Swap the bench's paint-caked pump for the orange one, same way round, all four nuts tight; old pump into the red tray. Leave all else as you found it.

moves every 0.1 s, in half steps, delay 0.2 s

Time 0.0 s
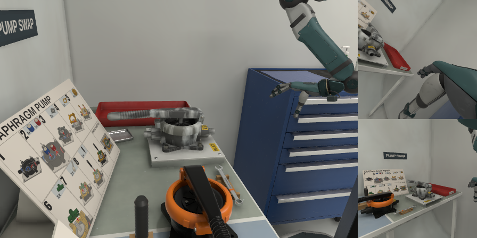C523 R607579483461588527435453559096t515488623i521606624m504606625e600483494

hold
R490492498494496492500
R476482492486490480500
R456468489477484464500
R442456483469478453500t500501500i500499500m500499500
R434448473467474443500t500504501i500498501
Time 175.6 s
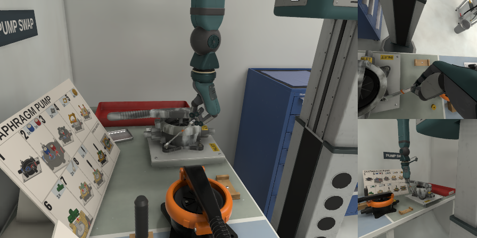C523 R513573421451581533569559458000t517544622i517552624m506546563e522426416

R435490445498592506500
R399498446498614506500
R375500468498620502500
R364500492500622500500
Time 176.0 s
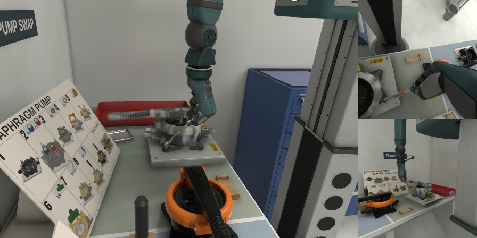C523 R509569414464580548550560437000t517545622i517553624m506546563e525424413

R368500522500620500500
R377500546500618502500
R385500572500618502500
R400500596500618502500
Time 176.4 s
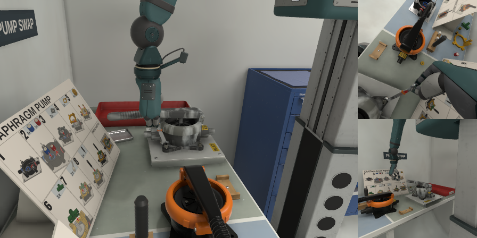C523 R484570412513580559485561422000t517545622i517553624m506546563e518433420

R422500609500612502500
R459500577500572502500
R489500530
hold
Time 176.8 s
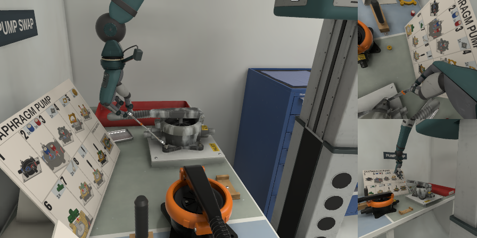C523 R465570428553579531432561460000t517545622i517553624m506546563e512443437

hold
R500500500
hold
R496510506500502494500
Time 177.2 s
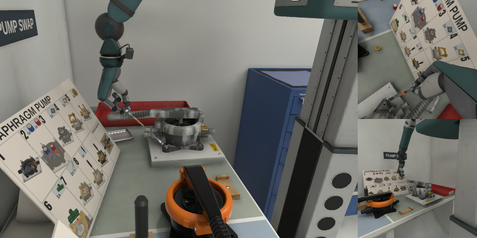C523 R463570432555580524427560468000t517545622i517553624m506546563e511444440

R492528508502504484500
R496536512502504482500
R506530512
R520516484498474498500
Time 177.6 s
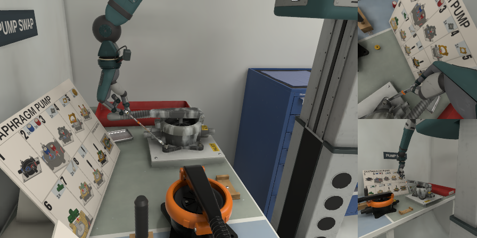C523 R462572433559577524430564469000t517545622i517553624m506546563e511449440

R539506435496426500500
R562500405494392502500
R588494408492378506500
R607490428492376506500
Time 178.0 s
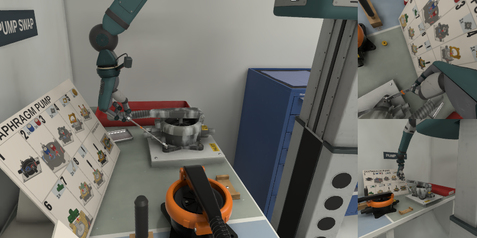C523 R464576432559575531436566461000t517545622i517553624m506546563e511453436

R619492450494376504500
R630496472496376502500
R634496498496376500500
R632498524498376498500
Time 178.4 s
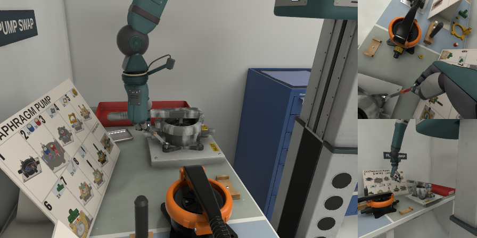C523 R484574414508579561495561421000t517545622i517553624m506546563e517438421

R623498554498376498500
R591496556498402498500
R541494529
R510490500500492498500
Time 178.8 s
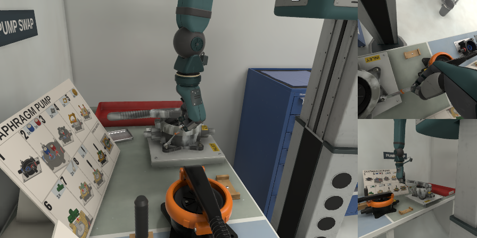C523 R508574417459580543559560445000t517545622i517553624m506546563e522427414

R510480488
R498480472500526502500
R457486451498572506500
R413496444498606506500
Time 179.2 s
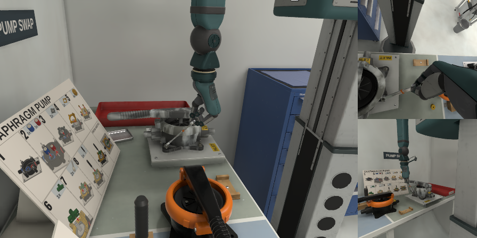C523 R514572420452581534569559457000t517545622i517553624m506546563e524424414

R385498456498618504500
R372500478500620502500
R366498506500620500500
R365500534500622500500
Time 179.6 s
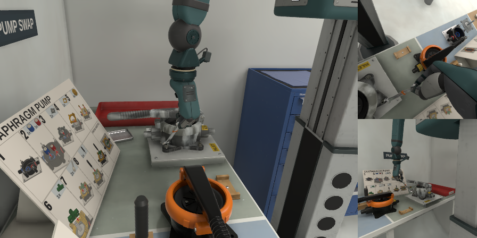C523 R503570411474580554535560428000t516545622i517553624m506546563e523426414

R375500560500620502500
R389500586500620502500
R408500610500620502500
R442502597500592502500
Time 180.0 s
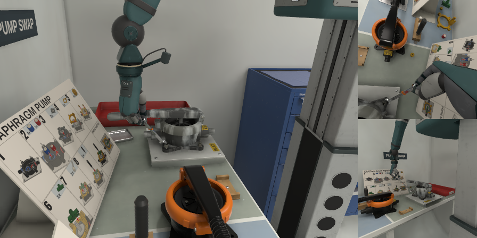C523 R475570416531579552461561431000t516545622i517553624m506546563e515438425

R475500554500548502500
hold
hold
hold
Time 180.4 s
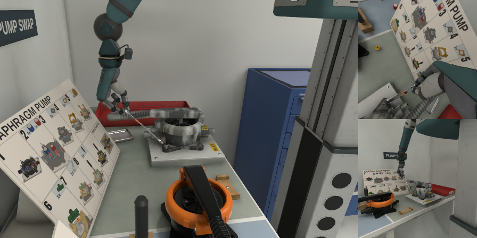C523 R462570432556580524427561469000t516545622i517553624m506546563e511444440

R500500502
R500502504500500500500
R496518506502506490500
R494534508504510480500
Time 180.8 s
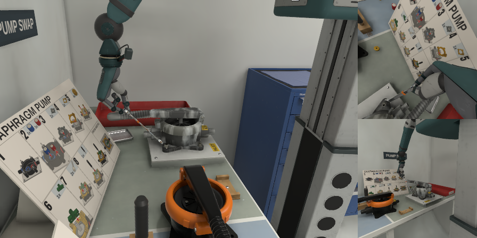C523 R463570432555580524427560469000t516545622i517553624m506546563e511444440

R502534510
R510522504500494494500
R527508464496452500500
R551500419494406502500
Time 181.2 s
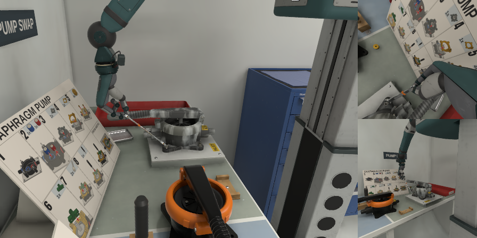C523 R462575433564574522431567473000t516545622i517553624m506546563e511454441

R574494403492382504500
R595492418492378506500
R609490440492378506500
R623492460494376504500
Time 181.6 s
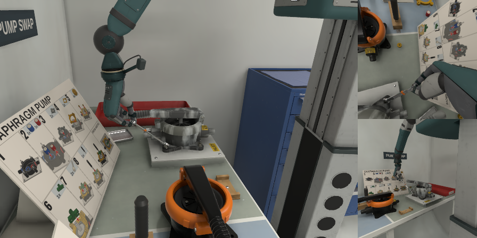C523 R471576422542576549455565438000t516545622i517553624m506546563e513448430

R630494482496376500500
R632498508498376498500
R629498538498376498500
R611496558498384498500
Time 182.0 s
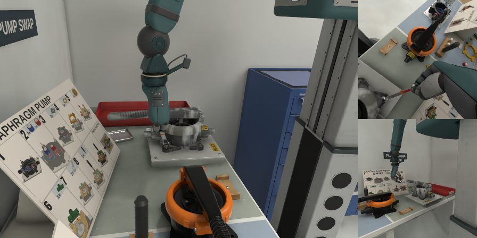C523 R490574413496579561510561421000t516545622i517553624m506546563e520433417

R565494545498428498500
R520492514500478498500
R506486492
R508478482500510500500
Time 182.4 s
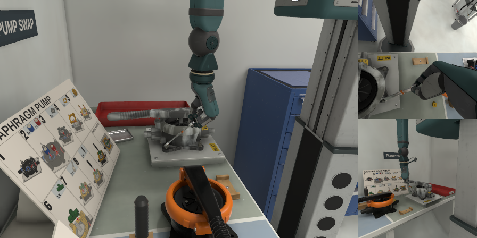C523 R513573421452581535567559455000t516544622i517553624m506546563e523426415

R479482460500548504500
R435492445498592506500
R395498446498616506500t504524487i505472484
R373498468498622502500
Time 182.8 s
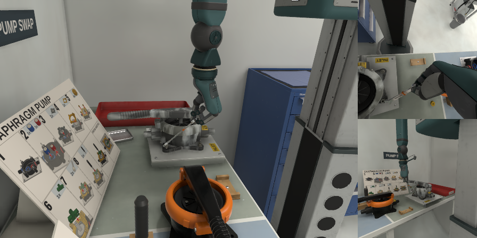C523 R513570417457580542560560447000t516545622i517553624m506546563e525423413

R368500494500620500500
R368500520500620500500
R373500546500620502500
R381500574500620502500
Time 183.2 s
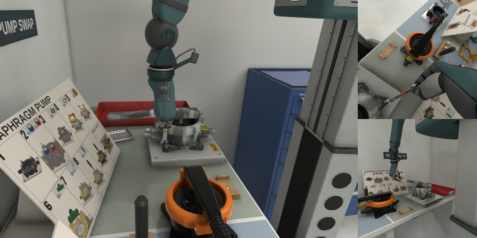C523 R490570410502580560499560420000t516544622i517553624m506546563e520430417

R398502600500620502500
R422502611500612502500
R457500581500574502500
R487500532
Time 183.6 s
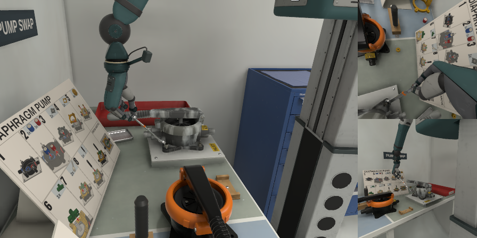C523 R468570423547579539439561449000t516544622i517553624m506546563e513442432

R502500502500504502500
hold
hold
R496516506502504490500
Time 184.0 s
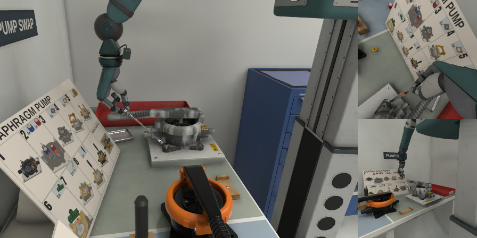C523 R463570432556580521425560472000t516544622i517553624m506546563e511444440

R494532510504510480500
R500536512502508482500
R510522504500496494500
R527508462496452500500
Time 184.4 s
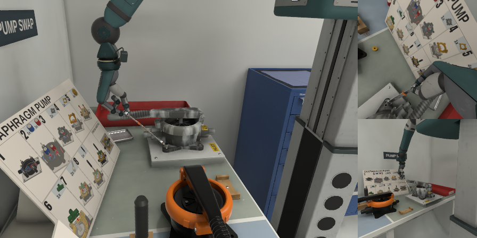C523 R463572433560577520427564474000t516544622i517553624m506546563e511451441

R551498419494406502500
R574492403492382504500
R595490418492378506500
R609488440492378506500
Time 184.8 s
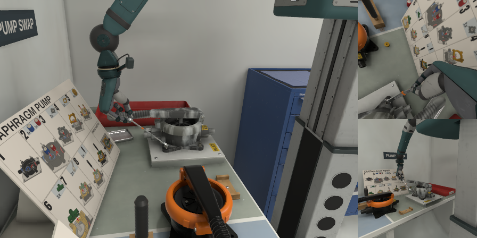C523 R467576427555575537442566453000t515544622i517552624m506546563e512452435

R621492460494378504500
R632496482496376502500
R634498508498376500500
R627496538498376498500
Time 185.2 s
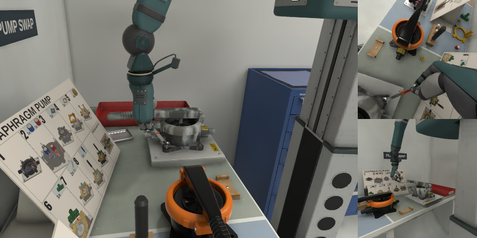C523 R487574414506579561497561421000t516544622i517552624m506546563e518436420

R605494558498386496500
R567496543500428498500
R524494512500478500500
R508486490
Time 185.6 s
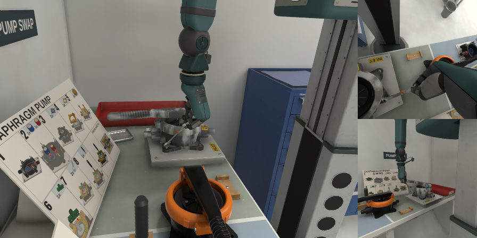C523 R508573417462580546554560441000t516544622i517552624m506546563e523426415

R506478484500510500500t505525487i505473485
R479482462500548504500
R435490445498592506500
R393496446498616504500
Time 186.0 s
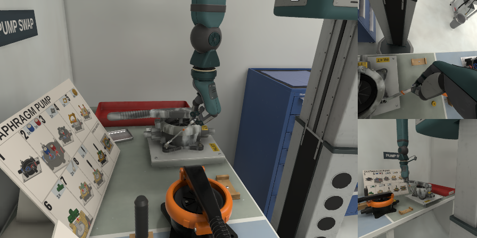C523 R514571419455580539564559451000t516544622i517552624m506546563e524423414

R375502466500620502500
R368502494500620500500
R366500522500620500500
R371498548500620502500
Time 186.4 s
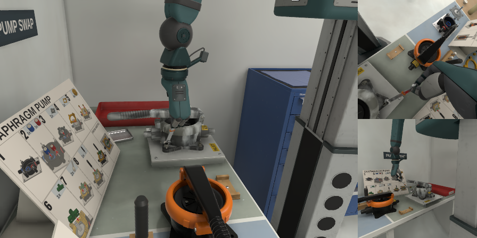C523 R497570410491580560512560421000t516544622i517552624m506546563e522428415

R381500574500620502500
R398502600500620502500
R422502613500614502500
R459500579500572502500
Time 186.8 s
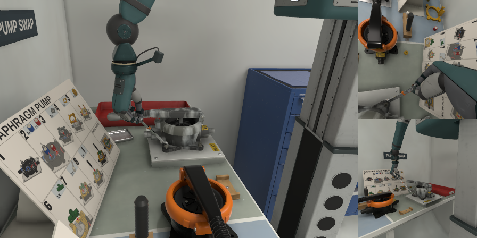C523 R475569416535579550455561434000t516544622i517552624m506546563e514439428

R489500532500528502500
R502500500
hold
hold
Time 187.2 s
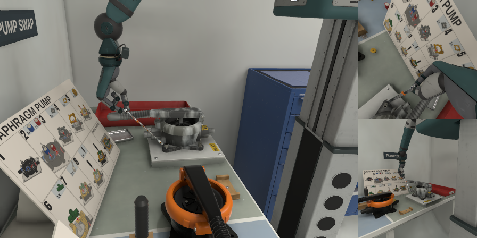C523 R462570433558580519424561475000t516544622i517552624m506546563e511444440

hold
hold
hold
hold
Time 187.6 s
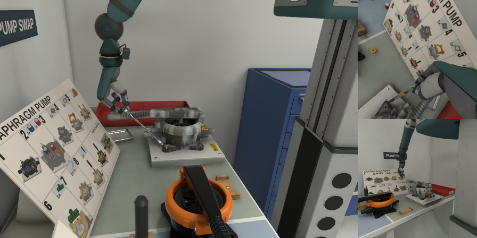C523 R463570432557580519424560475000t516544622i517552624m506546563e511444440

hold
hold
R496516508502500490500
R496532514502500482500
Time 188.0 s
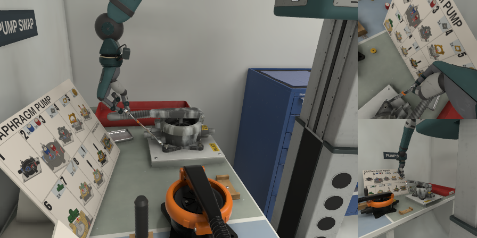C523 R463570432557580519424560475000t516544622i517552624m506546563e511444440

R502536516502500484500
R510524504500492494500
R529508461496452502500
R553494417494408506500
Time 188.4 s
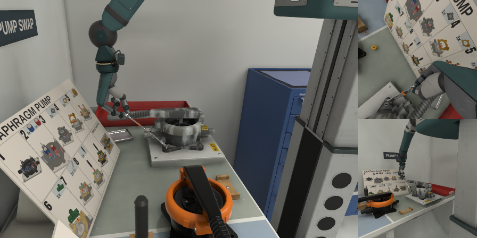C523 R462574434563575520429566475000t516544622i517552624m506546563e511454441

R578492399494382506500
R599492414494378506500
R611494438494378504500
R621494460496378502500
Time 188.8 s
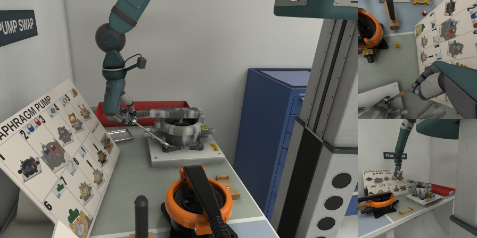C523 R471575422543577547451564440000t516544622i517552624m506546563e513446430

R630498482498378500500
R634498510498376498500
R629498538498376498500
R609496556498386498500
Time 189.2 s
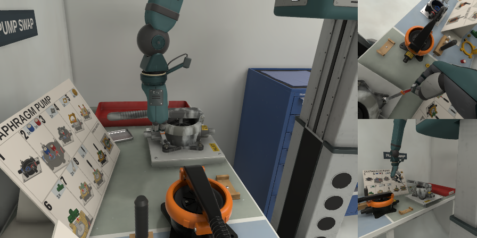C523 R493574413492580560514561422000t516544622i517552624m506546563e520433417

R565496541500430498500
R522494512500478498500
R508486492
R508478482500510500500
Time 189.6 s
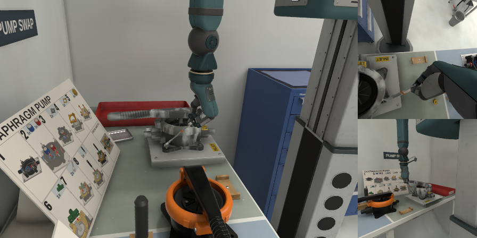C523 R512573420455580539563559449000t516544622i517552624m506546563e523426415

R477484460500548504500
R431492445498592506500
R391496446498616504500
R371498468498620502500
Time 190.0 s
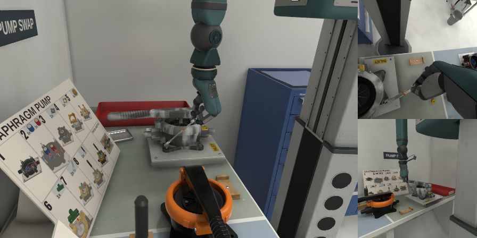C523 R513570417459580544557560443000t516544622i517552624m506546563e525423413

R364500494500620500500
R366500524500618500500
R371500552500620502500
R383500576500618502500
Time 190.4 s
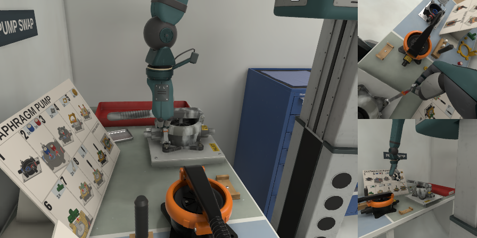C523 R490570410504580560495560420000t516544622i517552624m506546563e520431417

R400500602500618502500
R426502615500612502500
R459502581500572502500
R489500532500528502500
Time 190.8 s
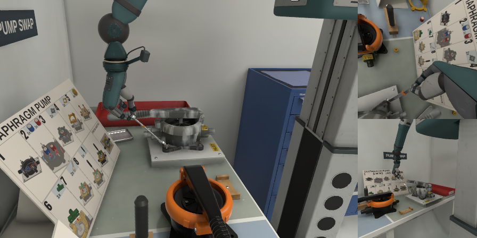C523 R469570420544579541442561445000t516544622i517552624m506546563e513442433

hold
Rt505526486i505474485
R500500500
hold
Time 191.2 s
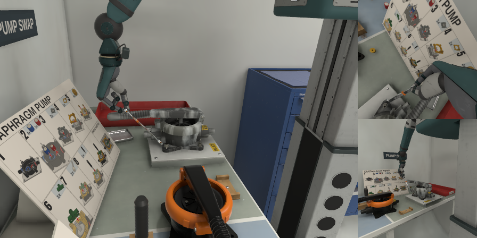C523 R462570433557580519424560475000t516544622i517552624m506546563e511444441

R498510504500498494500
R498526506502496484500
R502534510502496482500
R506530510502498488500
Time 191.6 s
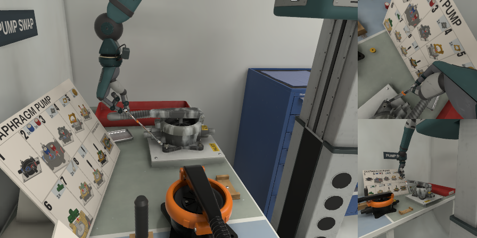C523 R462570433558579519425561474000t516544622i517552624m506546563e511445441

R516516492500484498500
R523504466496458502500
R537500441496436502500
R545498437496430502500
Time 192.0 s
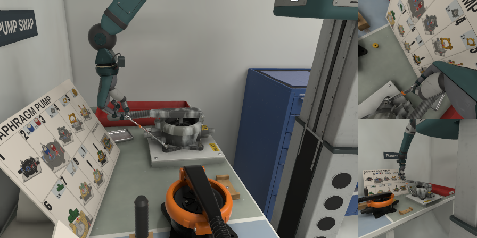C523 R463576434564574521431567473000t516544622i517552624m506546563e511455441

R539496457496446502500
R520496484498476502500
R502492496500496500500
R492484490
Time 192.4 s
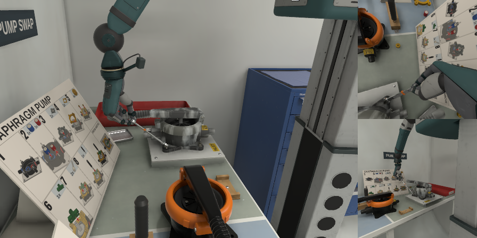C523 R469575423547576545449564443000t516544622i517552624m506546563e512448432

R494478482500502504500
R504476480498504510500
R512482486498504512500
R508490494
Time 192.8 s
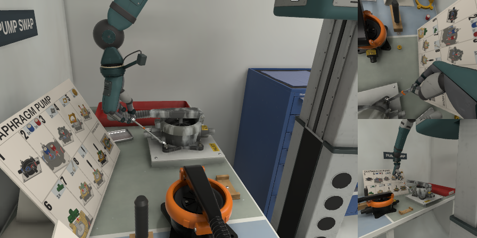C523 R468572421545577545449564442000t517544622i517552624m506546563e513446431

hold
hold
hold
hold
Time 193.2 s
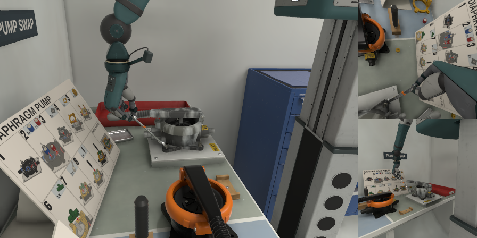C523 R470570420542580543444560443000t517544622i517552624m506546563e514441430

hold
R500500498
hold
hold
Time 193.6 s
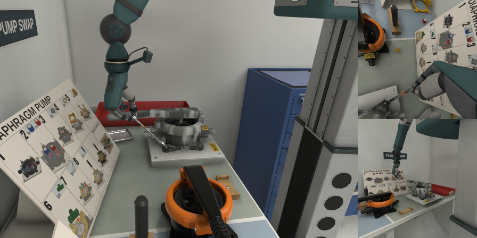C523 R470570420542580543444560443000t517544622i517552624m506546563e514441430

hold
R498512506502498490500
R498526508504494480500
R504530510504494484500
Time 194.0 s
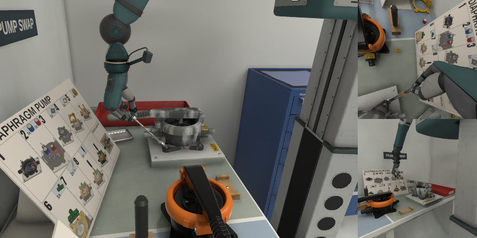C523 R470570419542580543445560443000t517544622i517552624m506546563e514441429

R510522506502492494500
R526510490498474498500
R547500469496450500500
R561500459496436498500
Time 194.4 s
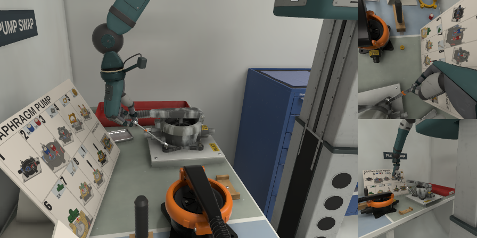C523 R470575421547575547453566442000t517544622i517552624m506546563e513449430

R569498465496432498500
R570498475496434498500
R568496485496436498500
R558496493496446498500t505523488i505477487m500500499
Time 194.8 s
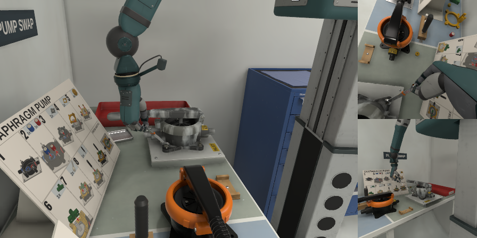C523 R481575414526576560481565426000t517544622i517552624m506546563e515443422

R548496497498456498500t504516493i503483492
R530494499498472498500t503509496i502490496
R516494500500484498500t503509497
R514492500500488500500
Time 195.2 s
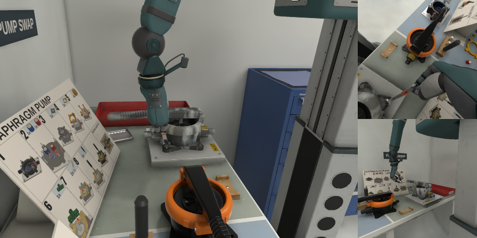C523 R491574412503578563509563422000t517544622i517552624m506546563e519436417

R516492500500488500500t502511496
R518490498500486500500
R518488496500486500500
R518488490500490500500
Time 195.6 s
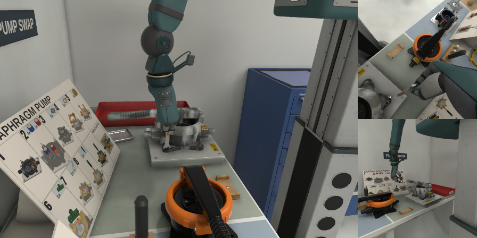C523 R495573412495578562521562424000t517542623i518552624m506546562e520433416

R514490486500494498500t502516493i501488495
R508492486t503519491i502485493
R504496490t503522489i503482491
R504500494500500500500t503524488i504479489
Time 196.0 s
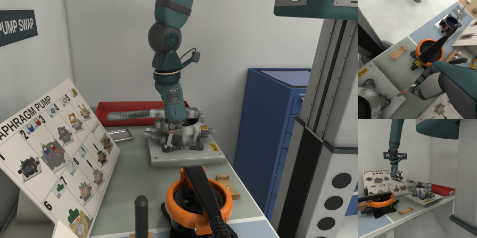C523 R499571410490578561527561426000t517542623i517552624m506546562e522430414

Rt504526486i505476487
Rt504527485i505475486
hold
R498498498
